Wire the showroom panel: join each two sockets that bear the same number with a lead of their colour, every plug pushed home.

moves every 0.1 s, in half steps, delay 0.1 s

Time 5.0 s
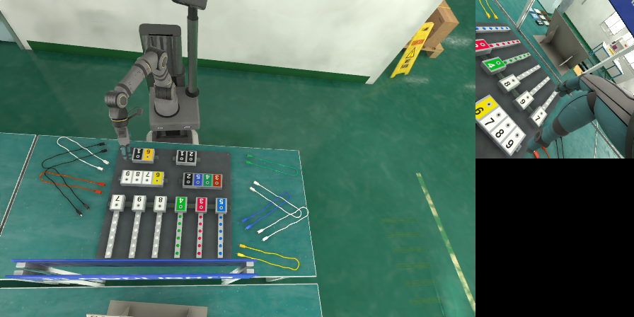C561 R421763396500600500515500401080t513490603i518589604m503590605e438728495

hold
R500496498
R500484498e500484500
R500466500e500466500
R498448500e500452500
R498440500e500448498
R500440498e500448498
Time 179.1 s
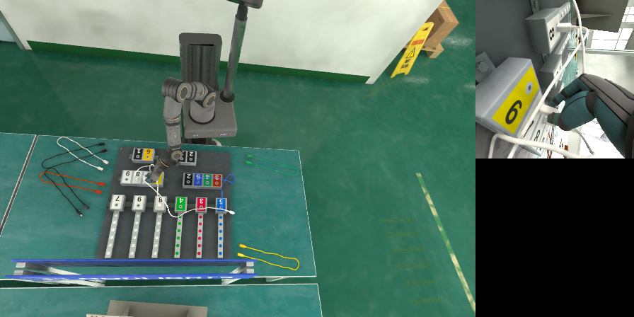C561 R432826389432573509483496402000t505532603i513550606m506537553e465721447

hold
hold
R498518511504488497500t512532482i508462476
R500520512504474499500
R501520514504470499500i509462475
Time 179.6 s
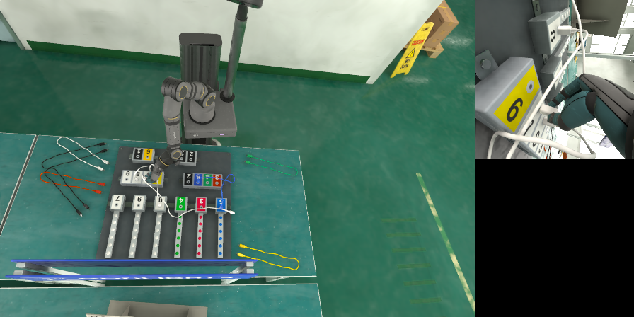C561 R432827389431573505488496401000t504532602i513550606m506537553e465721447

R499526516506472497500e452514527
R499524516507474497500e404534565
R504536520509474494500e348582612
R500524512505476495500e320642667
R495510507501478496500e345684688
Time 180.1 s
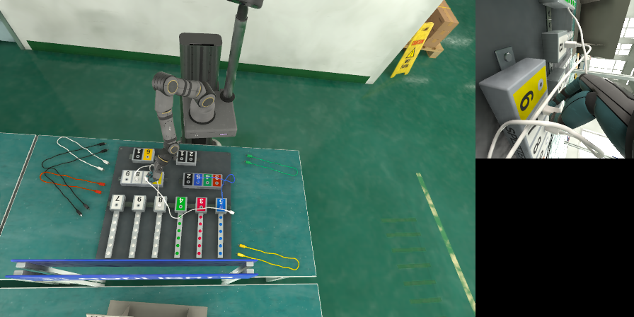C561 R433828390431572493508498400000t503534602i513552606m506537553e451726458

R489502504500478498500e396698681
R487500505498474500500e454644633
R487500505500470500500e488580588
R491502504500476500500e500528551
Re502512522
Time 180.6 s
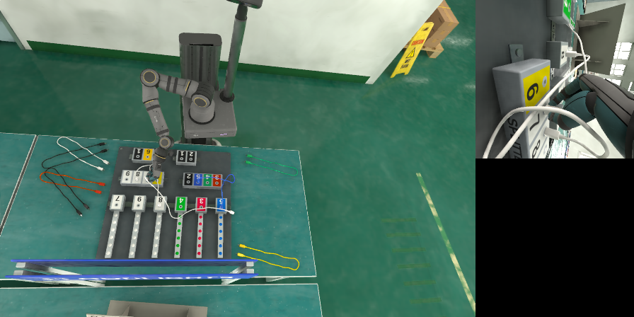C561 R433829391435573480526497404000t505535602i513553607m506537553e430757490

hold
R494504501
R494504501502500502500
R494504501502498502500
R493506503502486502500e502496512
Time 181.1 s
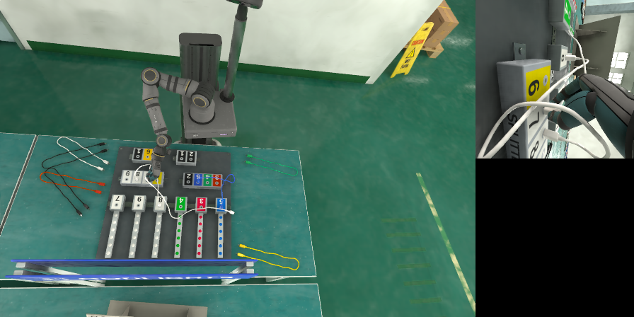C561 R433829391437573474534497406000t506535602i513553607m506537553e430759493

R491510506502474500500e504500530
R489512506502464500500e506500531
R489514506502462500500e506496529
R489512506502460500500e507486513
R489512504502462500500e505476503
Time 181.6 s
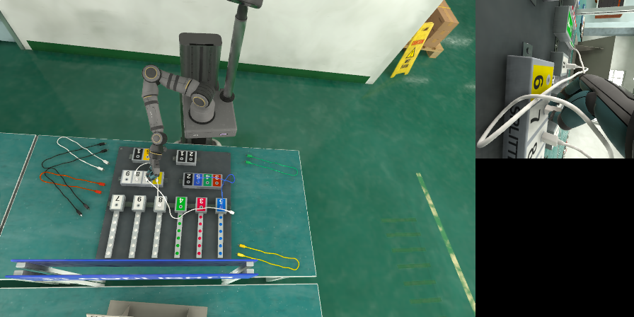C561 R433829391441573465549497413000t505535601i513553607m506537553e431758498

R488510502502474500500
hold
hold
hold
hold
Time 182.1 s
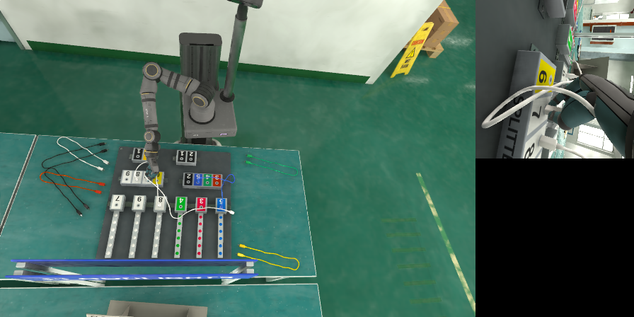C561 R432829391450573453566496425000t506535601i512553607m506537553e431755499

R496506499t511526486i509461478m500500501
R500500500t509512495i505475489m500499503
Rt507494502i501495498m500499505e500498502
R503500504t506488503i500503499m499499508
R507498515t506488503i500503499e504508520
R515490524i500502499e508504529
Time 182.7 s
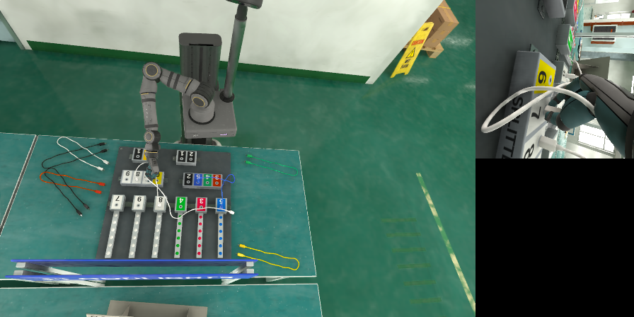C561 R432829391450573454565497424003t511530603i512555606m506536558e431755499

R517470527t501497500e513488536
R521448525500498500500e520456529
R525422524503492495500e538394509
R532410520506484489500t499500500
R548416507511476482500
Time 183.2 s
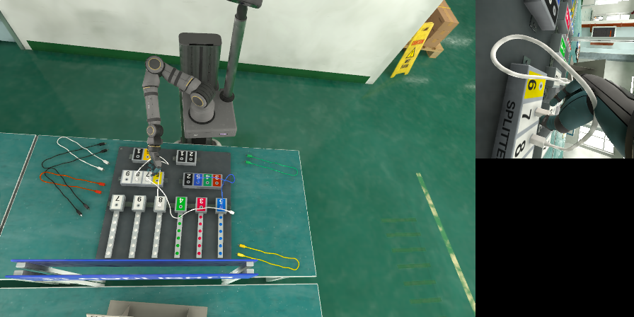C561 R435823396450573454566497425011t513522605i513556605m505536562e435748505

R567430489512472475500
R582446470513470471500e577390404
R590462460512470469500
R593476452512470469500
R591488446512470467500
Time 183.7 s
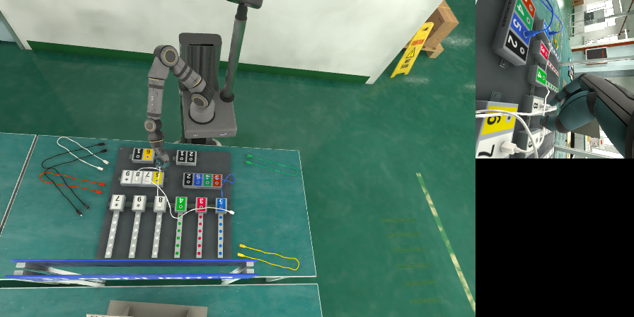C561 R449807395472583452578491438012t512522605i513557605m505536562e452717489

R591496442512472465500
R589500442511476463500
R589500442511480461500e471540432
R589500442511486461500
R591500442513494461500
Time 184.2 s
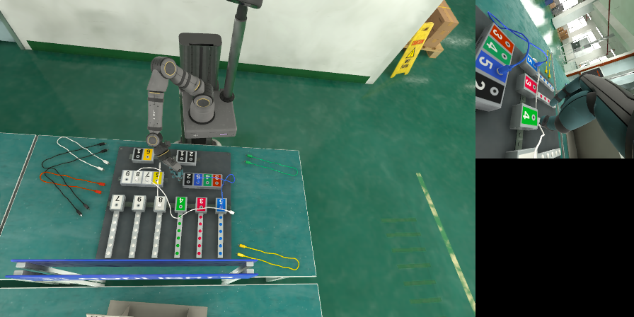C561 R470805384504591458585474453012t512522605i513557605m505536562e451720472

R593500442517502460500
R593500442520512466500
R593500442523520471500e506528444
R595500441526526479500
R595498441528530485500
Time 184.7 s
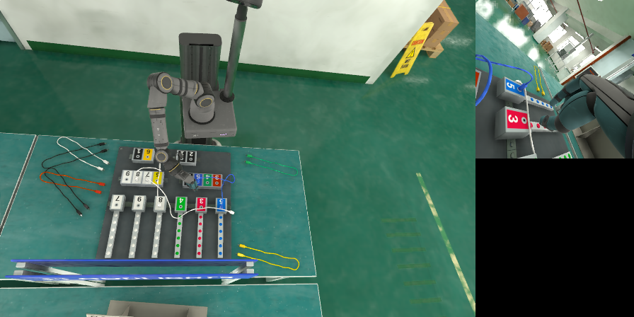C561 R494806370532590470573457447012t512522605i513557605m505536562e449728457

R597498441529532492500
R597498441530532496500
R597500443533532500500
R595502441533530504500
R595502441534530506500
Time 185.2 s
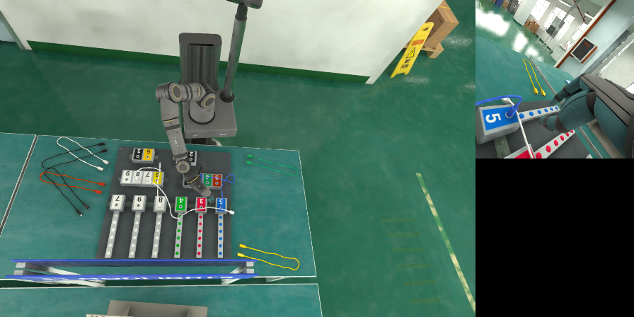C561 R515806358533593484555467423012t512522605i513557605m505536562e462727444

R595502441532528508500
R583514445532528508500
R569528454531526510500
R545550471524520510500
R524566485518514507500
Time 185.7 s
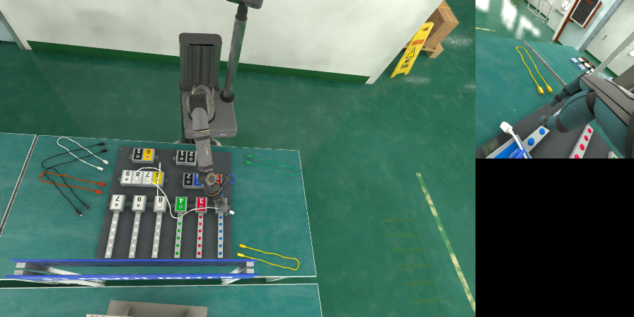C561 R533808347528596501540489409012t512522605i513557605m505536562e494726433

R507568495
R500556498e496532478
R498532498
R498514500
hold
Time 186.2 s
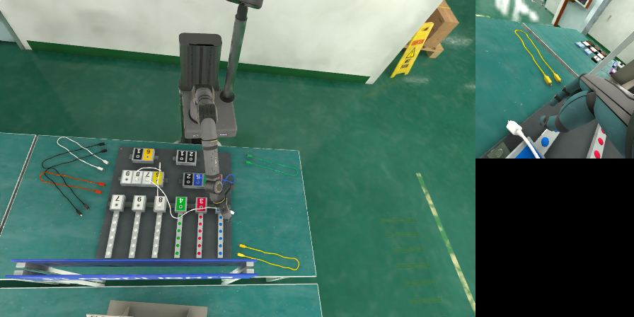C561 R537821344525597509533500405012t512522605i513557605m505536562e500734428

hold
hold
R499502504500504502500
R500504510499508506500
R501510518498514511500
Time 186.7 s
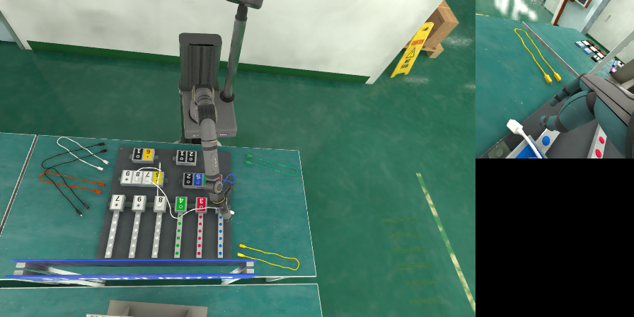C561 R537822345524597508531500405012t512522605i513557605m505536562e500734428

R503516524498520513500
R503522528497526517500
R503528528498530521500
R507530525496532523500
R508530523496530521500e627524545
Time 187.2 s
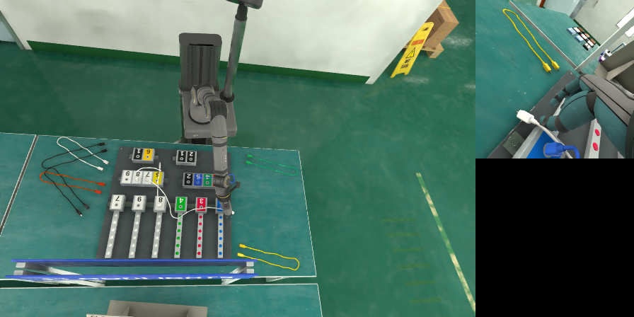C561 R538827350514599504514502401012t512522605i513557605m505536562e510730432

R511530516495522515500
R512532512496514511500
R509530506
R509526504
hold
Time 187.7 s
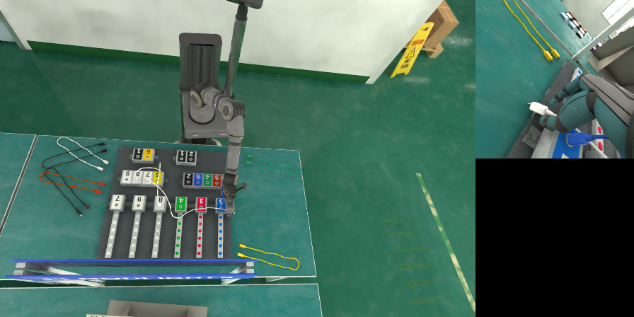C561 R540834353504600500501500400012t512522605i513557605m505536562e530736439

hold
R500502500
hold
hold
R502502502504496497500t500503500i500498500e499504496
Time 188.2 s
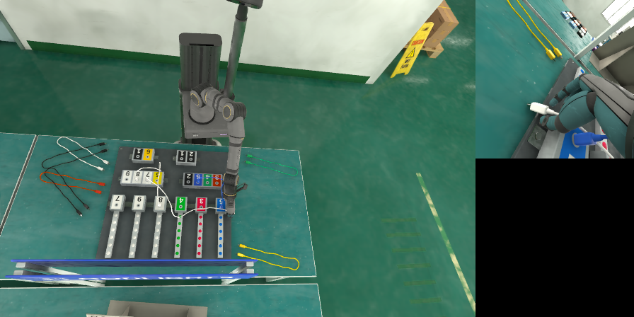C561 R541836353504600500501500400012t512522605i513557605m505536562e531737438

R507504503507492495500t500506500i500496500
Ri500496500
R502502500504496497500t500505500i500495500
R500498498502498500500t500505500i500495500
Rt500503499i500498499
